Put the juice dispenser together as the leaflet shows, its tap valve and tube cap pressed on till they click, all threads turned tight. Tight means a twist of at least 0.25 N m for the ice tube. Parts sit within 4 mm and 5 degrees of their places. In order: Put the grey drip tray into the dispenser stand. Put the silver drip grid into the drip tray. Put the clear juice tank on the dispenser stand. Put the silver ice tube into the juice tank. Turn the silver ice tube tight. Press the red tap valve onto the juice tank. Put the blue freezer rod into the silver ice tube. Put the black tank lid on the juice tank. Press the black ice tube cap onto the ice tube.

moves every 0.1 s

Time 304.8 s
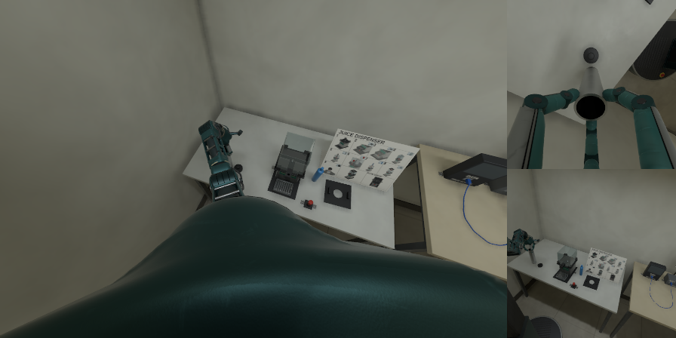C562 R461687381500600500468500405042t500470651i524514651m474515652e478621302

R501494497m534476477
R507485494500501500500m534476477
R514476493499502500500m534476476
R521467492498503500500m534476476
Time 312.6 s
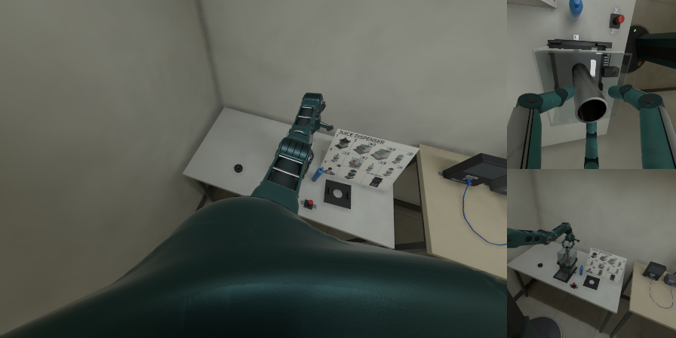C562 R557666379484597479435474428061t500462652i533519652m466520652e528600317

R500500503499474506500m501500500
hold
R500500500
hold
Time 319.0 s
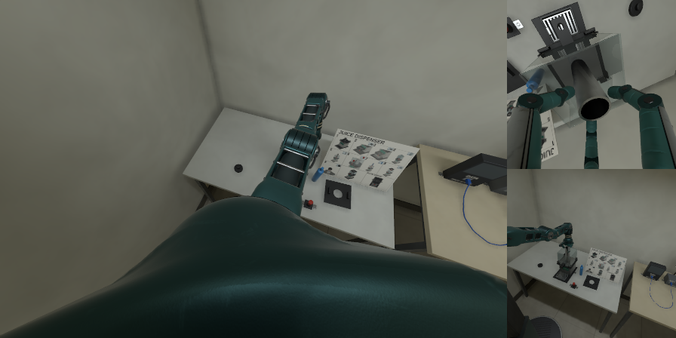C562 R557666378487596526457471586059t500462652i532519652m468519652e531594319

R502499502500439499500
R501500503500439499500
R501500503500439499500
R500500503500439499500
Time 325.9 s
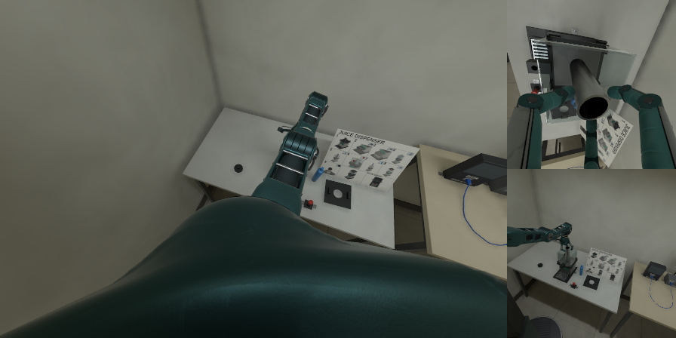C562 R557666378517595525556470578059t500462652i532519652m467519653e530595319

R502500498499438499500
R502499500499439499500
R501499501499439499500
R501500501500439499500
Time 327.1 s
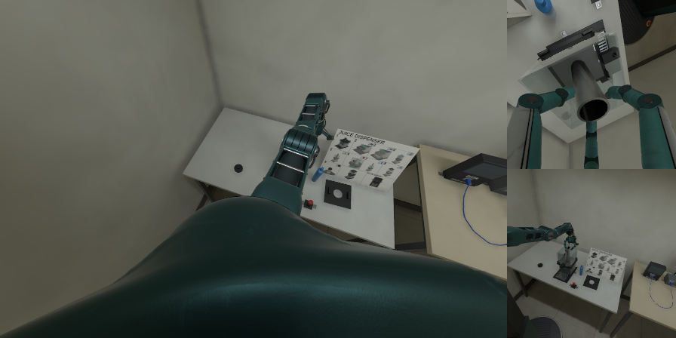C562 R557666379474596489412472462059t500462652i532519652m467519653e530594319

R499500503501444499500
R499500502501451499500
R500500501500470499500
R500500500500488500500
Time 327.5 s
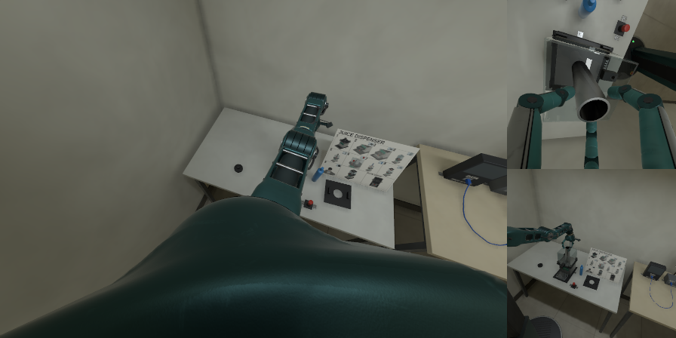C562 R558666379485596477446473421059t500462652i532519652m467519653e530595319

R500500500
hold
hold
R500499500500501500500t500503500i498499500m503498500
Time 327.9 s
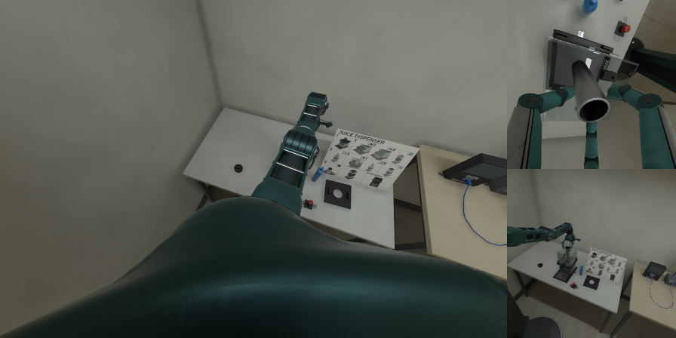C562 R557666379484596477446472420059t500462652i532519652m467519653e530594319

R500499500500502500500t500505500i496498500m505497500
R500500499500502500500t500505500
R500500499500505500500t500505500i496498500m505497500
R501500499500521500500t500504500i496498500m501500499
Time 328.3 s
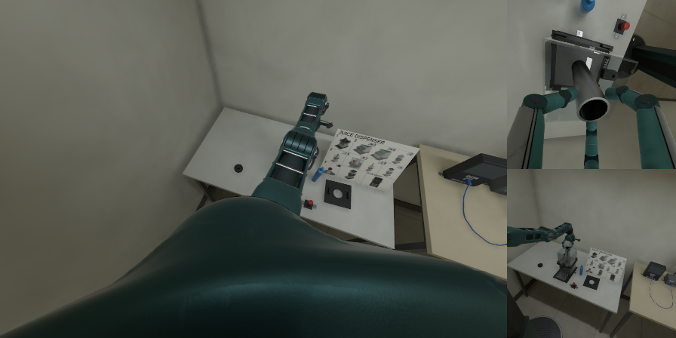C562 R557666379483596478441472424049t500468653i528516652m471517653e530595319

R501500498500539500500t500504499i495497499m507496498
R502500497500552501500t500513495i484491493m518489492
R501500497500558501500t500521491i475486487m528484486
R501500497500561500500t500519492i477487488m526485487
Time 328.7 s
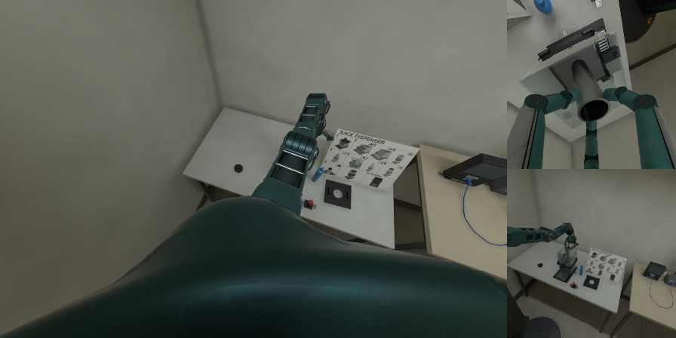C562 R557667379472596496406472484044t500471651i526515651m472516652e530595318

R500499497500561500500t500517493i478488490m525486488
R499499497500561501500t500516494m524486489
R499499498500562501500
R499499499500562501500
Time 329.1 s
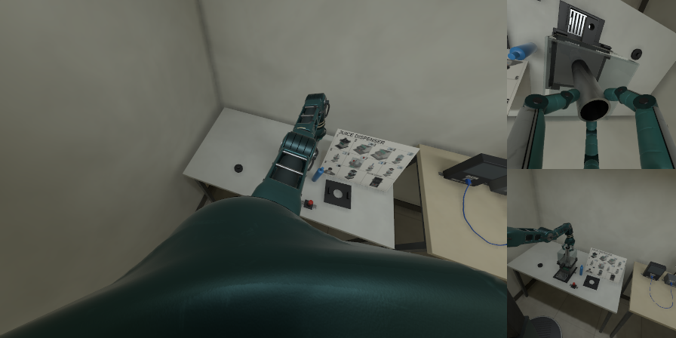C562 R557667378479596519427471562044t500471651i527515651m473516652e530596318

R498499499500561501500
R498499500501561501500
R499499500501561501500i479488490m523487489
R499499501501562502500
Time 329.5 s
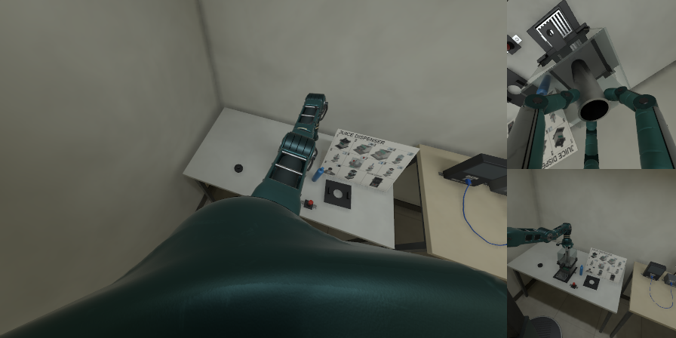C562 R557667378501596529499471596044t500471651i527515652m473516652e530596318

R499499501501562502500
R500499502501562502500
R500499502501562501500
R501499503501562501500
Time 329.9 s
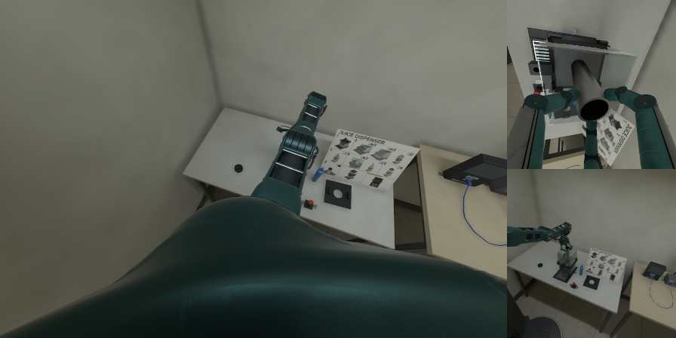C562 R556667378523596518572471562044t500471651i527515652m473516652e530595319

R501499503502562501500
R502499502502562501500t500515494i479489490m522488489
R503499502502562501500
R503499502502563501500
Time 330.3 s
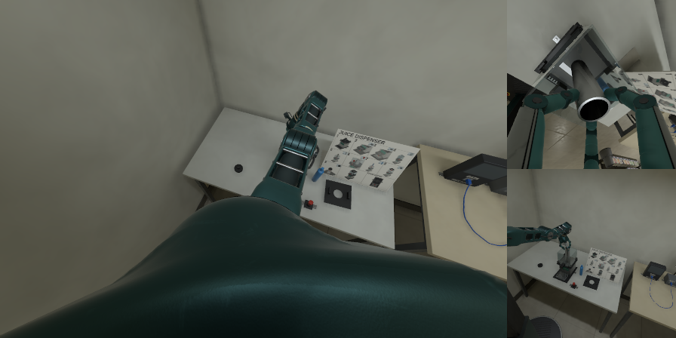C562 R556667378528596495595471485044t500470651i527515652m473515652e530594318

R503499502502563500500t500517494i478488490m523488490
R504499501501562500500t500518493i477487489m524487489
R504499501501562500500
R504499500501562500500
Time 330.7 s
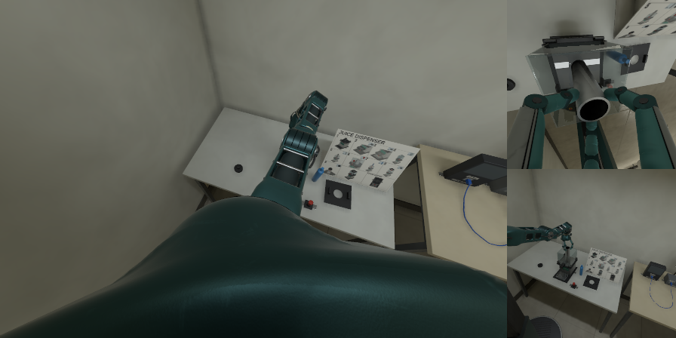C562 R557667379514596475549472418044t500470652i526515651m473515652e531594318

R504499500501561500500
R504499499501557500500
R503499499501549499500
R502499499501530499500
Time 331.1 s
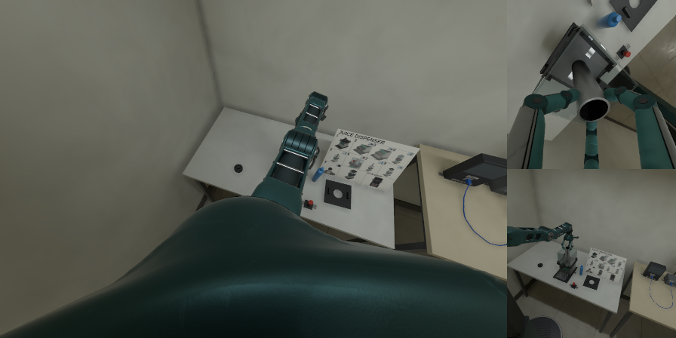C562 R557667379494596473480472406044t500470651i526515651m473516652e530594318

hold
R501499499500502499500t500517494i478488490m524488489
hold
hold
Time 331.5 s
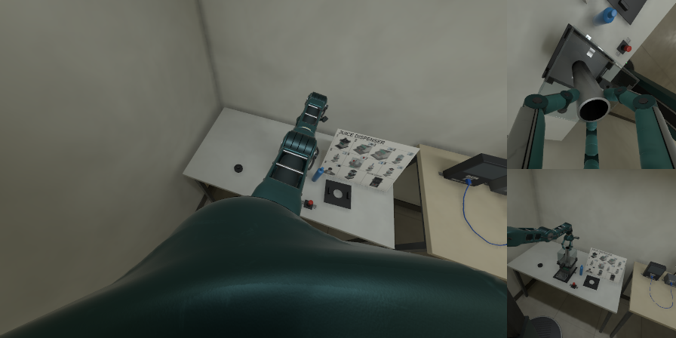C562 R557667379493596474475473407044t500470652i526515651m473516652e530595318

R501499499500498500500t500512496i484491493m518491493
R501499499500496500500t500504499i494497498m506497498
R501499499500495500500t500499500i501500500m499500500
R500500499500492499500t500499500
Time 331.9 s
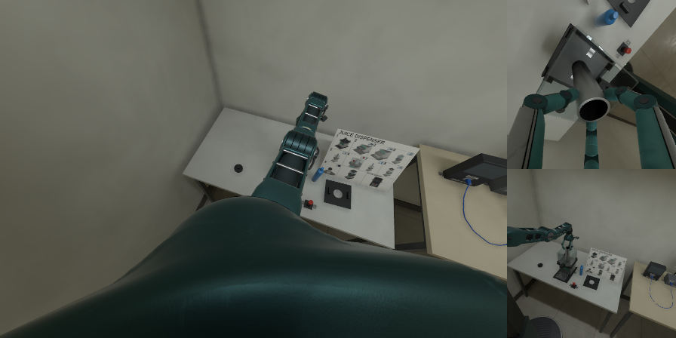C562 R557667379494596473480473406048t500468652i527516652m471517652e530595319

R499500499500478499500t500499500i502501500m499501500
R498500499499460500500t500498500i502501500m499501500
R497500499499447500500t500497500i504502500m497502500
R497500499500441500500t500497499
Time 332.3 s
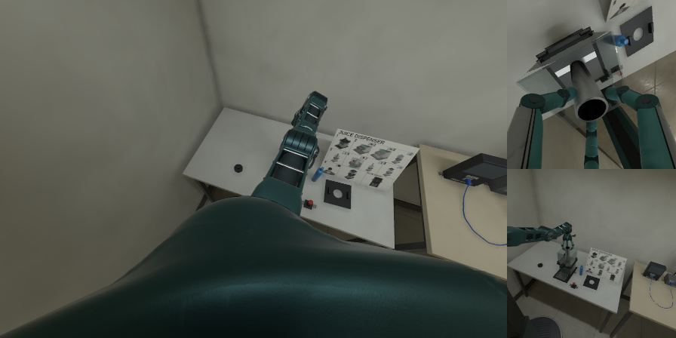C562 R557667379511596474534472410054t500465652i530517652m469518652e530594319

R497500499500438500500i502501500m498501500
R498499498500438500500
R498499498500438500500i501501500
R499500497500439500500t500499501
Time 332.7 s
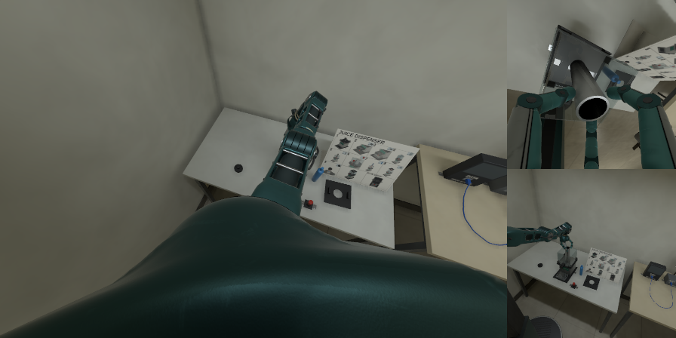C562 R557667379527596492591471469057t500463651i531518652m468519653e530595319

R500500497500439500500
R501500497500438499500i501501501
R501499498499438499500
R500499498499438499500
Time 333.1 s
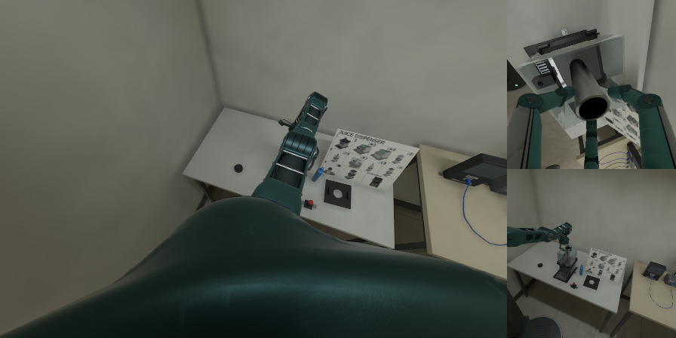C562 R557667379525596516582470550059t500462652i533519653m468519653e530595319

R501499498499439500500
R501501497499439500500
R502499499499443499500
R501500499500451499500
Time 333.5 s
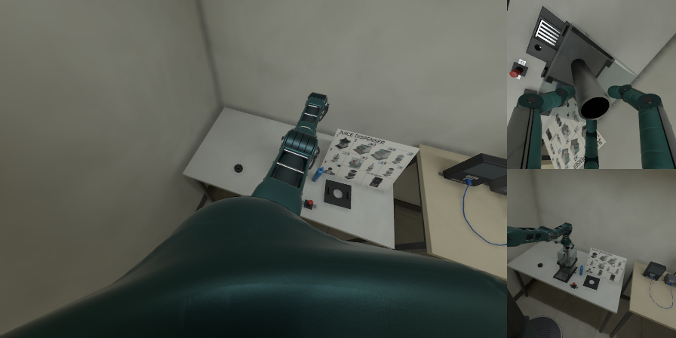C562 R557667378506596529518471594059t500462652i533519653m468519653e531594319

R500500500500470500500
R499500499499488500500
hold
hold
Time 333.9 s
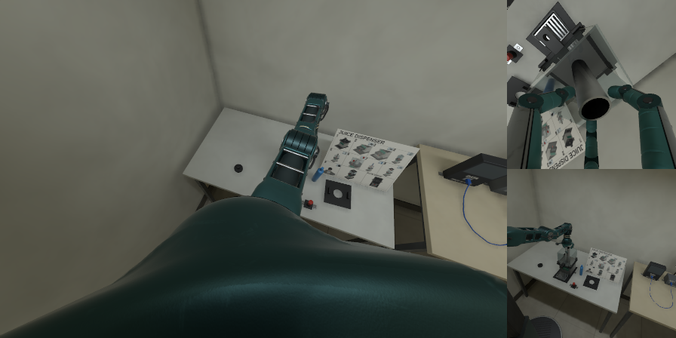C562 R557667378500596529501471596059t500462652i533519653m468519653e531594319

R500500501
hold
Rt500505500i495497500m504497500
R500500500501501500500t500510500
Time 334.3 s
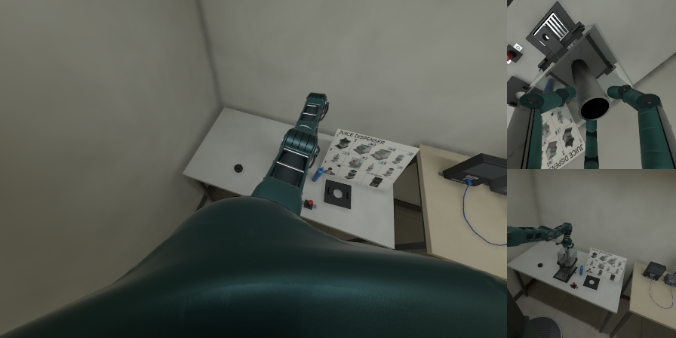C562 R557667378500596529501471596054t500465652i531518653m469518653e530594319

R500500501501502500500t500505500i495497500m504497500
Rt500499500i498499500m504497500
R500500501500502499500t500499500i499500500m504497500
R500501500500504500500t500506498i492496497m506497498
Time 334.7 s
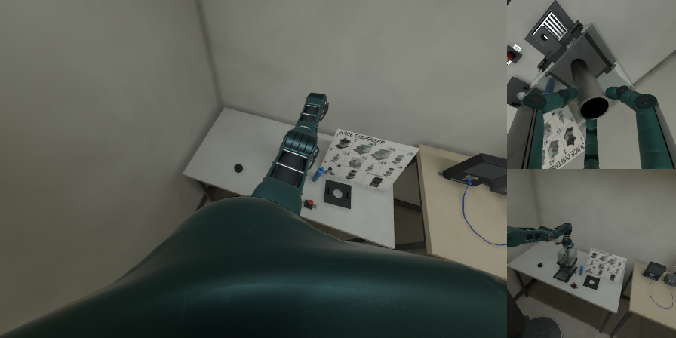C562 R557667379502596529504470595049t500466653i529517653m473515653e530594319

R499501500500507500500t500519494i477487490m520488491
R499500500500512500500t500529487i465480480m532481480
R499500500500516500500t500532485i462478476m536479476
R499500501501519501500t500530486i463479477m535480477
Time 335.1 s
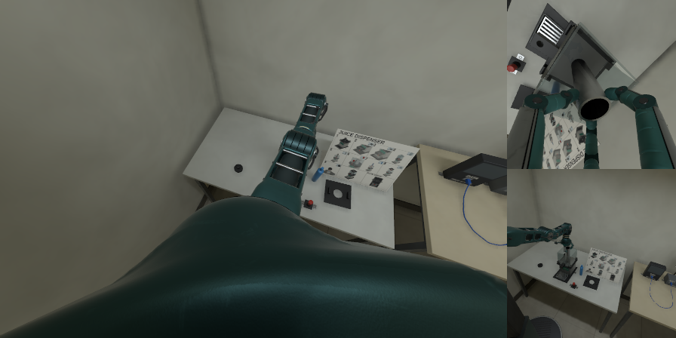C562 R557667378507596528521471593044t500470652i527516652m475515652e530595319

R499499501501517501500t500528487i464479478m534481478
R500499501501512500500m533481479
R500499501501508500500i465480479
R500499501501507500500
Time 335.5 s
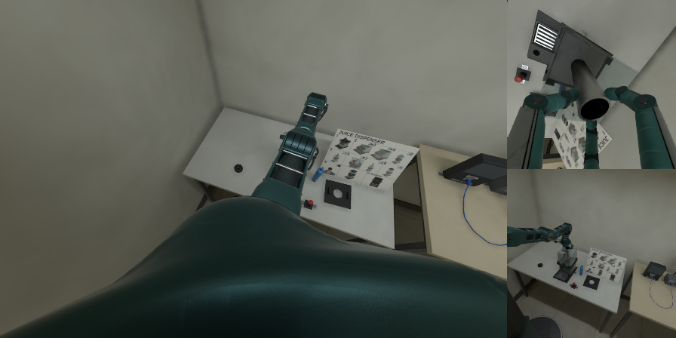C562 R557667378511596527536471588044t500470652i527516652m475515652e530595319

R500499501501507500500t500527488m532482480
R500499501501507500500m532482480
R500499501501507500500i465481479m532482480
R500499501501507500500
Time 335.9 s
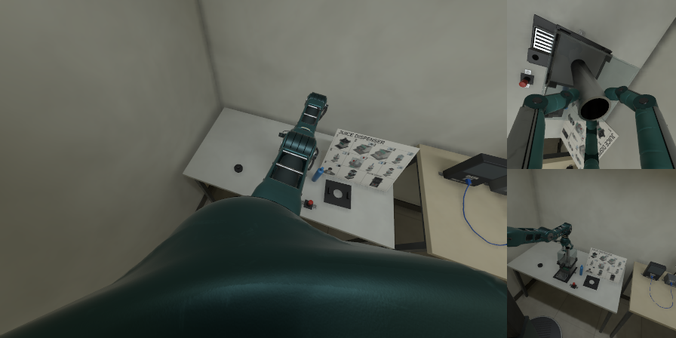C562 R557667378514596526545471584044t500470652i528516652m475514652e530595319

R500499501500507500500i465481480m532482480
R500499501501507500500
R500499501501507500500
R500499501501507500500
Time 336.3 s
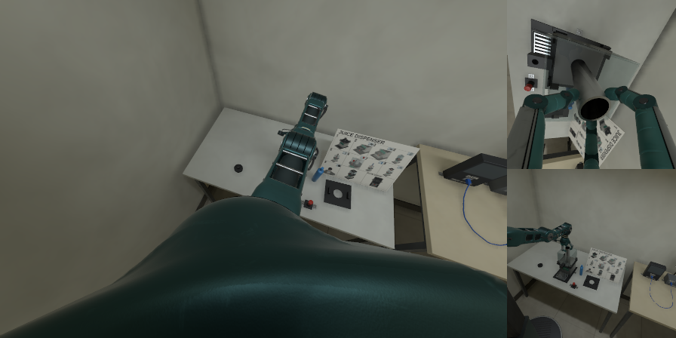C562 R557667378516596524553471580044t500470652i527516652m475515652e530595319

R500499501501510500500
R500499502501515500500
R500499502501519500500
R500499502501520500500i465481480m532483481
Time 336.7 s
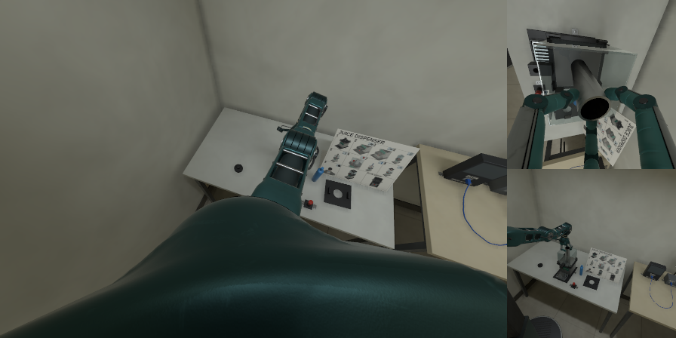C562 R557667378521596520569471566044t500470652i527516652m475514652e530595319

R500499502501521500500i465481480m532483481
R500499502501521500500i465482480m532483480
R500499502501518500500i465482480m532483480
R500499502501512500500i465482480m532483481
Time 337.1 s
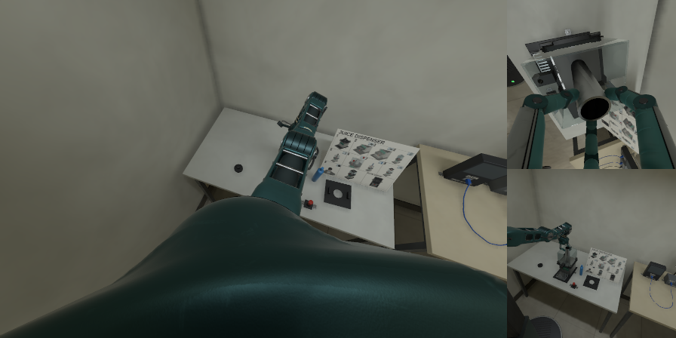C562 R556667378525596514584471545044t500470652i527516652m475515652e530595319

R501499502501508500500i465482480m532483481
R501499502501507500500i465482480m533483481
R501499502501507499500i465482480m533483481
R501499502501507499500i465482480m533483481
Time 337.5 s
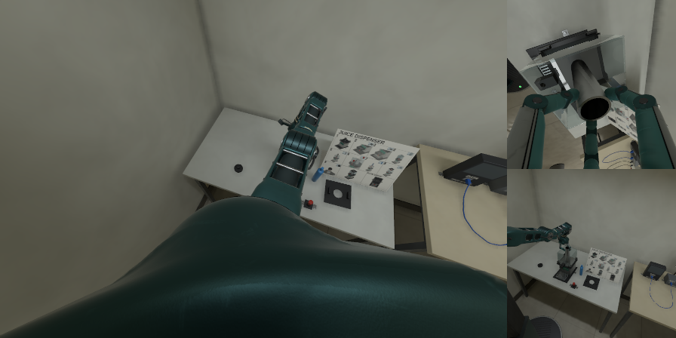C562 R556667378527596512588471537044t500470652i527516652m475515652e530595319

R501499502501507500500i465482480m533483481
R501499502501507500500i465482480m533483481
R501499502501507500500i465482480m533483481
R501499502501507499500i465482480m533484481
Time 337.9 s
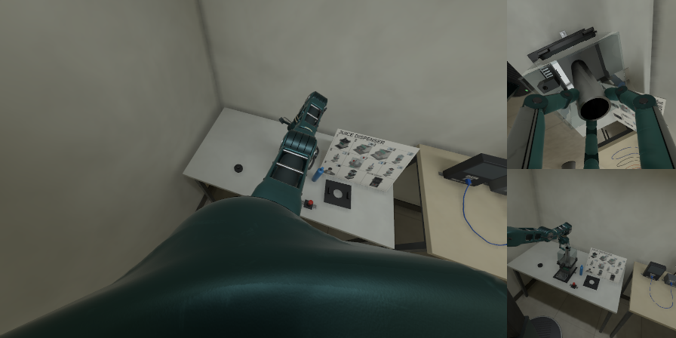C562 R556667378527596509592472528044t500470652i527516652m475514652e530595319

R501499502501507499500t500526488i465482480m533484481
R501499502501507499500i465482480m533484481
R501499502501510500500i465482480m533484481
R501499502501515500500t500527488i465482479m533484480
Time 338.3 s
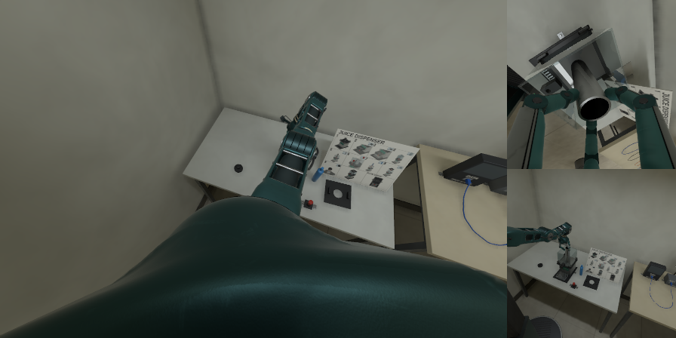C562 R556667378528596506594471516044t500470652i527516652m475514652e530595319

R501499502501516500500i464482479m533484480
R501499502501513499500i464482479m533484480
R501499502501509499500i464482479m533484480
R501499502501507500500i464483480m533484481
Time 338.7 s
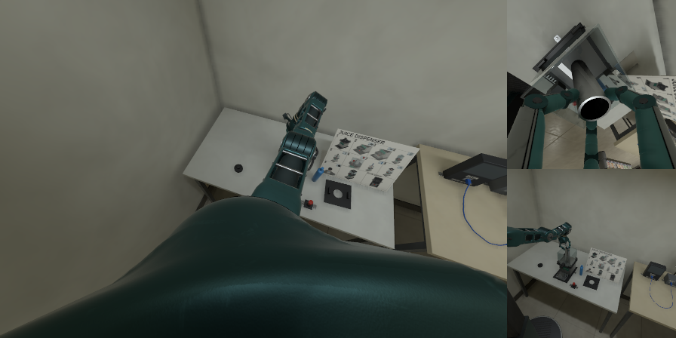C562 R556667379529596501596471500044t500470652i527516652m475515652e530596319

R502499502501507500500i464483479m533484480
R502499502501507499500i464483479m533484480
R501499502501508499500i465483480m533484481
R501499502501508499500i464483480m533484481
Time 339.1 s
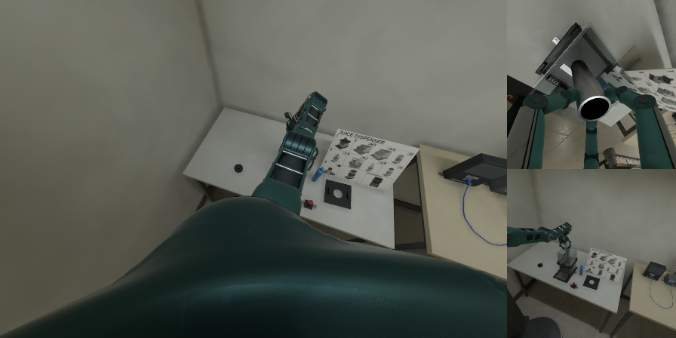C562 R556667379528596498595472491044t500470652i527516652m475515652e530596319

R502499502500507500500i464483479m533484480
R502499502500507500500i464483480m533484481
R502499502501508499500i464483480m533484481
R500500500500498500500i464483480m533484481
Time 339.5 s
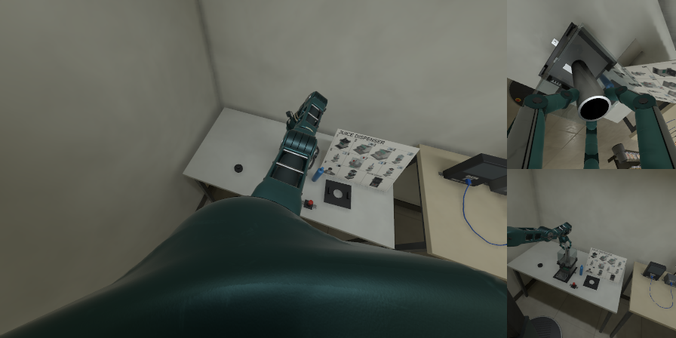C562 R556667379528596496594472483044t500470652i527516652m475515652e530594319

Ri464483480m533484480
Ri464483479m533484480
Ri464483480m533484481
Ri464483480m533485481
R501500501501501499500t500529486i462482477m536483478
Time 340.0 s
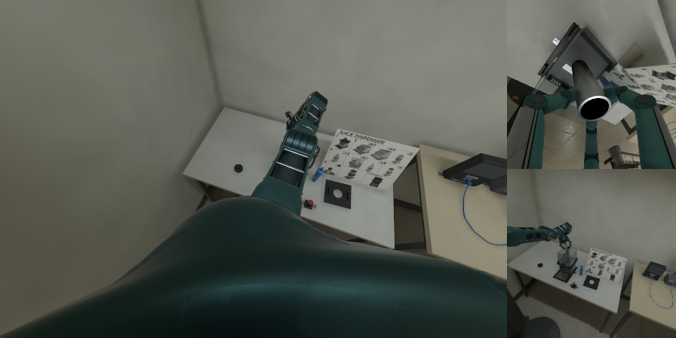C562 R556667379527596497595472487044t500470652i527516652m475515652e531594319

R501499501501503498500i461482476m537483477
R502499502501505498500i461482476m537483477
R502499502500507499500i461482476m537483477
R502499502500506499500i461482476m537483477
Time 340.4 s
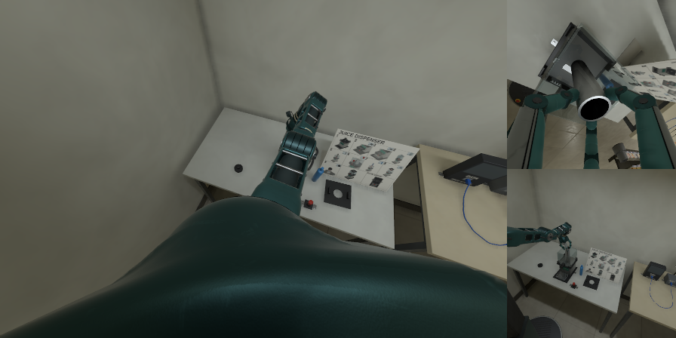C562 R556667379528596495594471481044t500470652i527516652m475514652e530595319

Ri461482476m537483477
Ri461482476m537483477
Ri461482476m537483477
Ri461482476m537483477
R502499502501503500500i461482476m537483477
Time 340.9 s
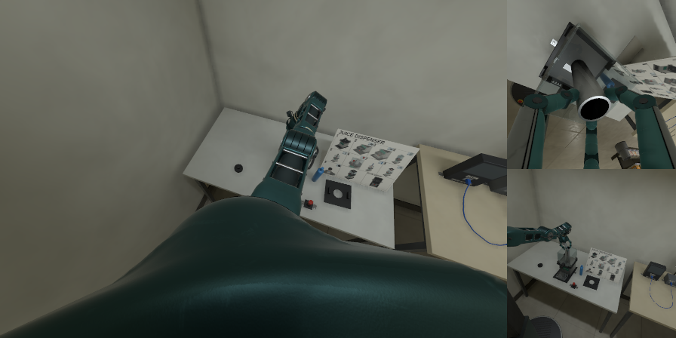C562 R556667379528596494594471480044t500470651i527516652m475514652e530595319

R503499502501506500500i461482476m537483477
R503499502501508499500i461482476m537483477
R503499502501509499500i461482476m537483477
R503499502501507499500i461482476m537483476
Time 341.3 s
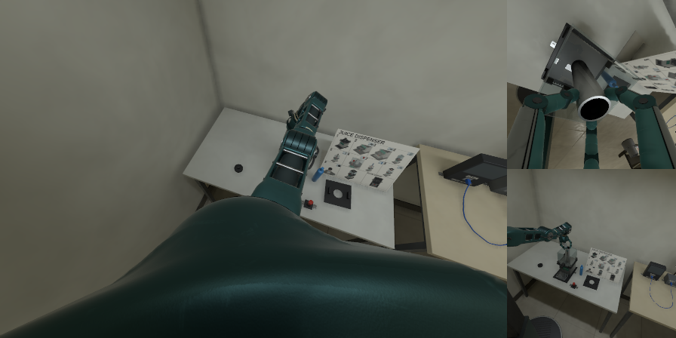C562 R556667379527596492592472472044t500470651i527516652m475515652e531595319

R503499502501505499500i461482476m537483476
Ri461482476m537483476
Ri461482476m537483476
Ri461482476m537483476
Rt500515495i478490491m521491491
Rt500499500i499500500m501500500
Ri501500500m499500500
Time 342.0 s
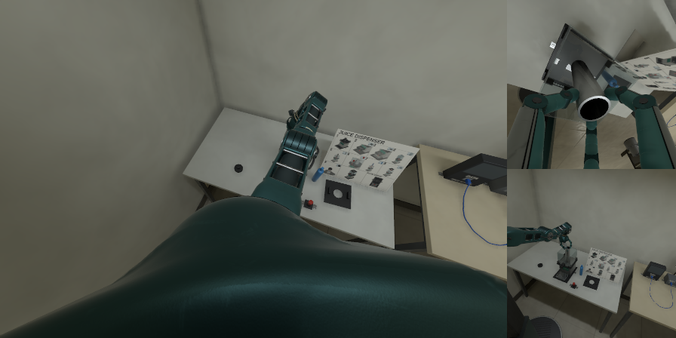C562 R556667379527596492591472471045t500469652i527516652m474515652e531595319

Rt500499500i501501500m499500500
Rt500499500i502501500m500500499
Rt500499500i503502500m499500500
R501500500t500492500i507504500m492504500
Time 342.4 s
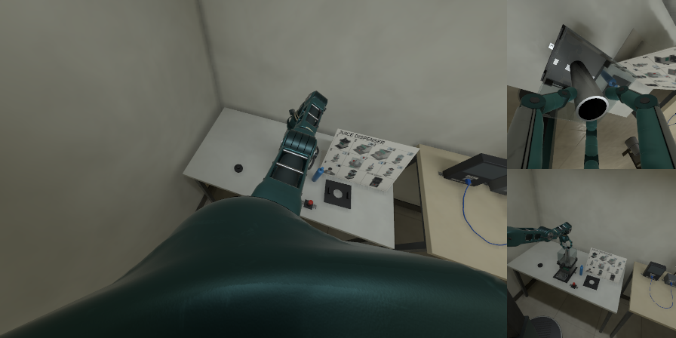C562 R557667379528596492591471469051t500466652i529517652m471517652e530595319

R501499500t500490500i507504500m490506500
Rt500491500
Rt500497500m497502500
Rt500501500
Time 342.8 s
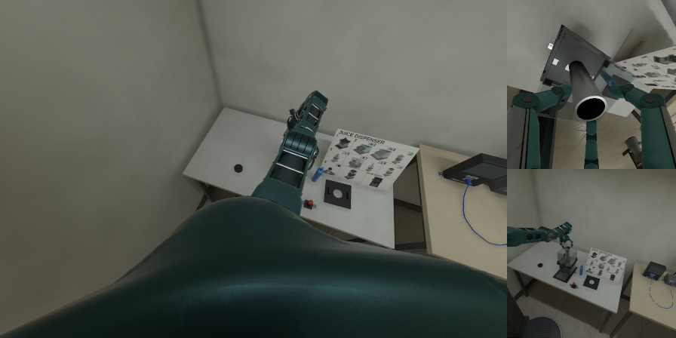C562 R557666379528596492590471469069t500457652i536521652m463522652e530595319

hold
hold
hold
R500487501t500502500i498499500m502499500
R500475501501501501500t500508500i493496500m507496500
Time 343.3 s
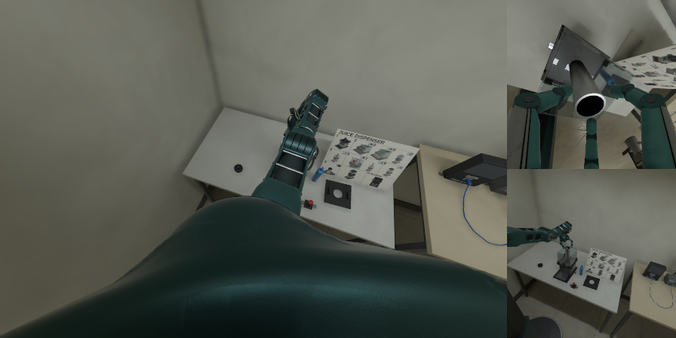C562 R557663380528596492590471469066t500459652i535520652m464521652e530595319

R500467498502502501500t500512500i490494500m510494500
R501469492502505502500t500512500i490494500m510494500
R502478484503509504500t500504499i494497498m506497498
R505489475505512506500t500513495i482490493m518490493
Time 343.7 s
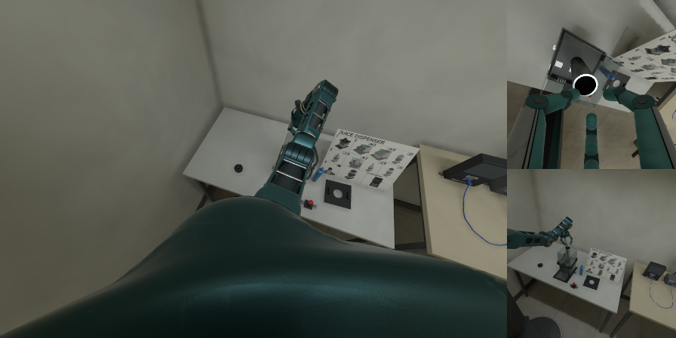C562 R557652375523597494588477460042t500470652i525514651m474515651e531602314

R511502464507515507500t500501500i499500500m501500500
R518512455509517506500t500508498i491495497m509495497
R525520449509518505500t500495503i507504504m494504504
R528524447509518504500i505503502
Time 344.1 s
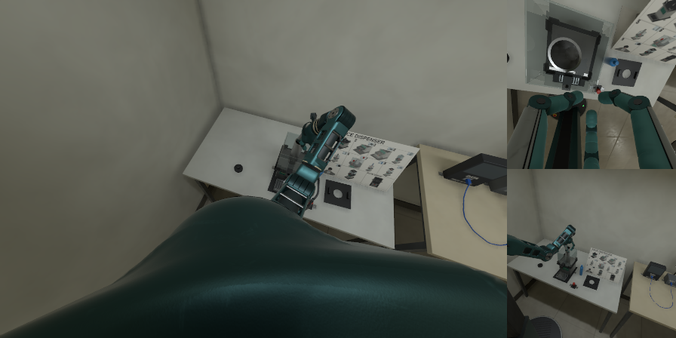C562 R565657358515599503578490438031t500475651i520511651m480512651e533619298

R529524447509518504500
R527523448509518504500
R525520452508517503500
R521518456507515503500
